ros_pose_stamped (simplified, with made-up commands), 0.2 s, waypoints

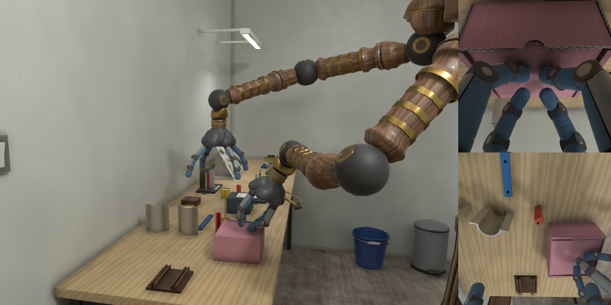R 808 -188 235, 0 1 -100, -72 70 0, 195, tips 0 -130 165, 130 0 166, 0 130 166, -130 0 166. L 661 -7 105, 50 1 -87, -62 70 -35, 24, tips 0 21 177, 22 0 178, 0 -23 179, -23 0 179. Base. Camera 475 1147 514, 21 -97 -14, -98 -21 0
right_pose: {position: {x: 0.8080, y: -0.1880, z: 0.2347}, orientation: {x: -0.389, y: 0.921, z: 0.002, w: 0.003}}
right_gripper: {position: 0.1954}
right_thumb: {thumb_x: 0.0000, thumb_y: -0.1296, thumb_z: 0.1652}
right_index: {index_x: 0.1300, index_y: 0.0003, index_z: 0.1656}
right_middle: {middle_x: 0.0001, middle_y: 0.1299, middle_z: 0.1655}
right_ring: {ring_x: -0.1299, ring_y: -0.0001, ring_z: 0.1656}
left_pose: {position: {x: 0.6615, y: -0.0067, z: 0.1047}, orientation: {x: -0.375, y: 0.890, z: -0.095, w: 0.240}}
left_gripper: {position: 0.0238}
left_thumb: {thumb_x: 0.0000, thumb_y: 0.0209, thumb_z: 0.1775}
left_index: {index_x: 0.0218, index_y: -0.0001, index_z: 0.1782}
left_middle: {middle_x: -0.0002, middle_y: -0.0225, middle_z: 0.1790}
left_ring: {ring_x: -0.0232, ring_y: -0.0002, ring_z: 0.1791}
base: {forward: 0.0000, left: 0.0000, turn_left: 0.000}

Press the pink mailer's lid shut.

right_pose: {position: {x: 0.8080, y: -0.1959, z: 0.2365}, orientation: {x: -0.388, y: 0.922, z: 0.001, w: 0.000}}
right_thumb: {thumb_x: 0.0000, thumb_y: -0.1295, thumb_z: 0.1652}
right_index: {index_x: 0.1301, index_y: 0.0010, index_z: 0.1656}
right_middle: {middle_x: 0.0006, middle_y: 0.1299, middle_z: 0.1658}
right_ring: {ring_x: -0.1294, ring_y: -0.0001, ring_z: 0.1653}
left_pose: {position: {x: 0.6613, y: -0.0071, z: 0.1019}, orientation: {x: -0.375, y: 0.890, z: -0.096, w: 0.239}}
left_gripper: {position: 0.0309}
left_thumb: {thumb_x: 0.0000, thumb_y: 0.0286, thumb_z: 0.1813}
left_index: {index_x: 0.0248, index_y: 0.0009, index_z: 0.1802}
left_middle: {middle_x: 0.0000, middle_y: -0.0233, middle_z: 0.1790}
left_ring: {ring_x: -0.0238, ring_y: -0.0009, ring_z: 0.1790}
base: {forward: -0.0001, left: 0.0001, turn_left: 0.000}
